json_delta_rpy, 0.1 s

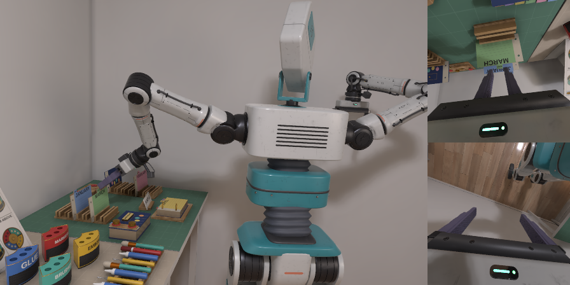R 285 -335 375, 0 0 -100, 0 100 0, 128. L 228 695 144, 16 75 -64, -98 21 0, 31. Base. Camera -1027 360 561, 98 -8 -17, -7 -100 6

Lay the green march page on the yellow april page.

{"left": {"position": {"x": -0.4, "y": 0.8, "z": 0.3}, "rotation": {"roll": 0.2, "pitch": -0.2, "yaw": 0.0}}}
